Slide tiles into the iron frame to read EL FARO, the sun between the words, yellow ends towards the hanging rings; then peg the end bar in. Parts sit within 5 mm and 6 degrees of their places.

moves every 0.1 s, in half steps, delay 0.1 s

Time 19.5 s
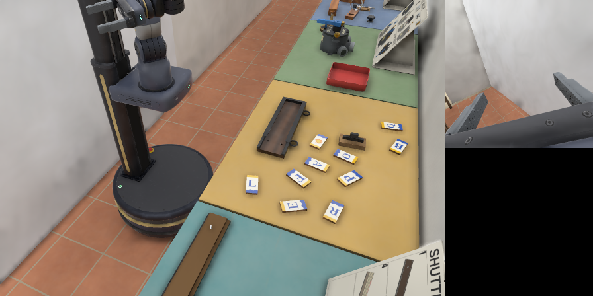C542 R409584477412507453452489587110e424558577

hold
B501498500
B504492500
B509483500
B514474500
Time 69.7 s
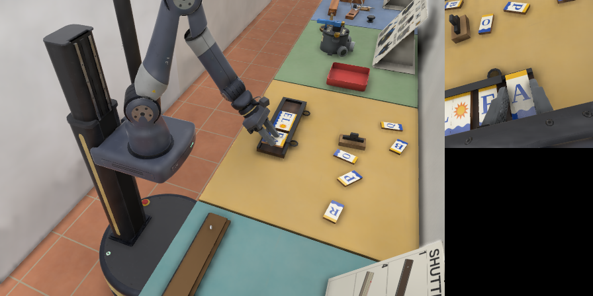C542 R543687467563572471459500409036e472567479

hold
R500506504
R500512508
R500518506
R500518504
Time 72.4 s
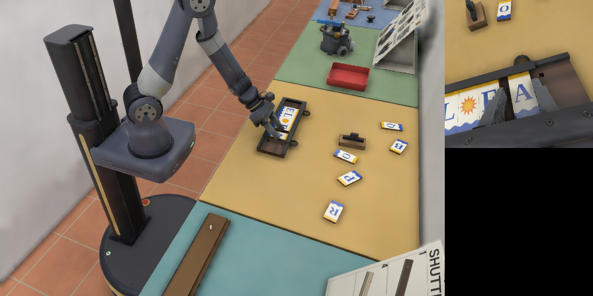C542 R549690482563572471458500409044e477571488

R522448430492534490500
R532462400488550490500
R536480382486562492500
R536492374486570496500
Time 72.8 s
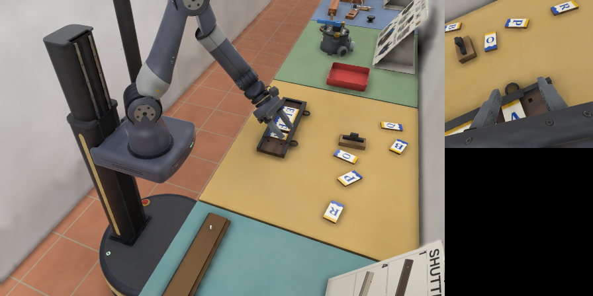C542 R555681465556565448434497425060e480573485

R534498374488574498500
R534506376492576498500
R532510380498578498500
R530514384504576498500
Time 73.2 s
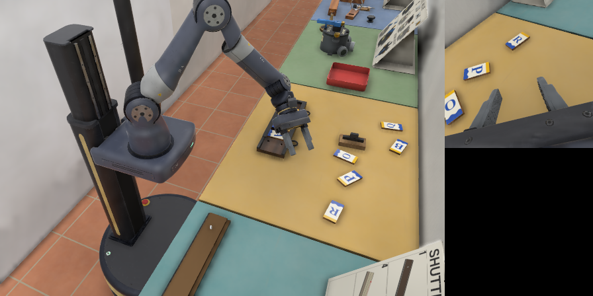C542 R563682439520560423404495472060e497585478

R530516388510574496500
R532520394514570494500
R532520402518564492500
R532522412520556488500
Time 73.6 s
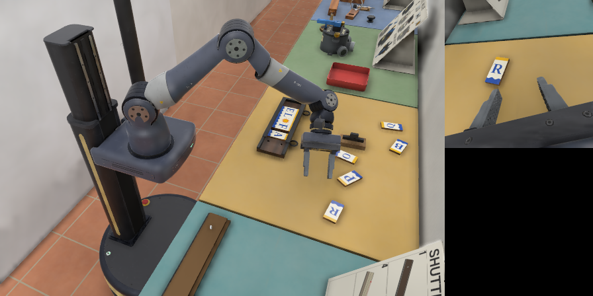C542 R570686415479567429403497526060e512605463

R532520422520546486500
R526516440516532486500
R516510460512520488500
R508502482506510494500
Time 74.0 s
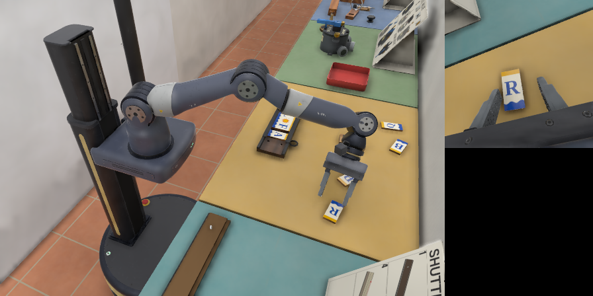C542 R576691400466578448416499554060e517623451

hold
R500500498
hold
hold
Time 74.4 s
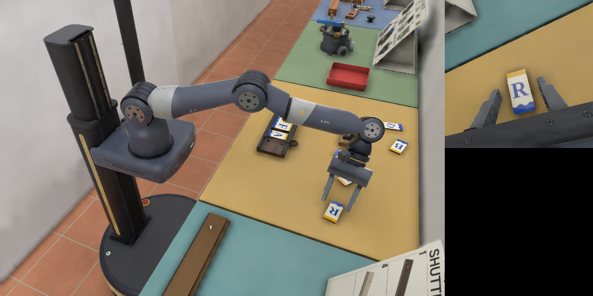C542 R577691398465580451418499557060e518625450

R498504496
R496512490500502498500
R496520488
R498522492
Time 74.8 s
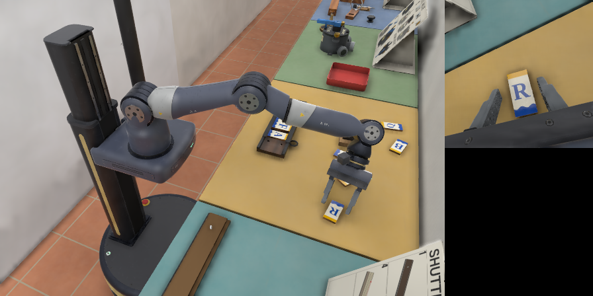C542 R577693396466580451418500557060e518627449

R498518496
R498510498
hold
R498502500
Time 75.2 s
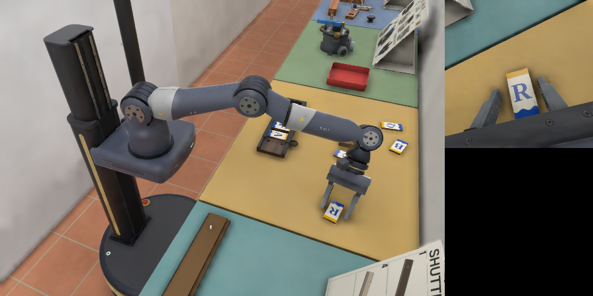C542 R577696396466580451418500557060e518629449

R498500500500500500466
hold
hold
hold
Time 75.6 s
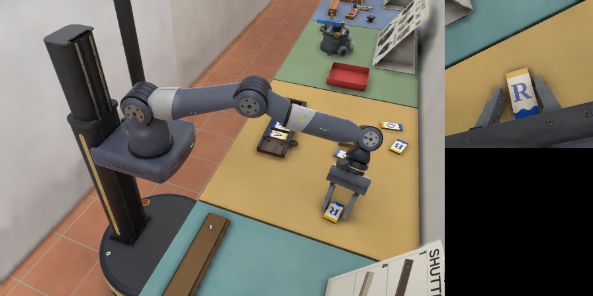C542 R577697396465580451418500558042e518629449

hold
hold
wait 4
R496498500
hold
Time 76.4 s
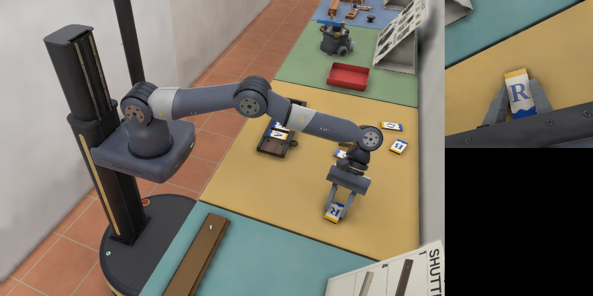C542 R577697396465580451418500557036e518629449

hold
R498494500
R498482500
R496466504498498500500
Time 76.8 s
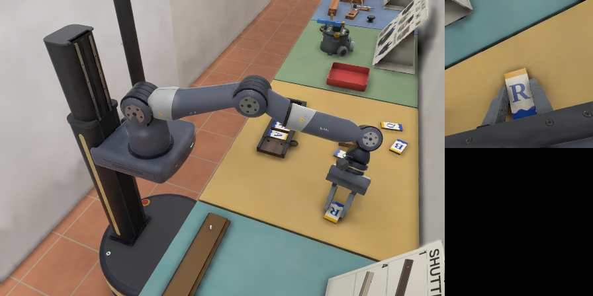C542 R577696396465580451418500557036e518628449

R486444518494488502500
R476430536488476506500
R468438552486462510500
R462456564484450512500
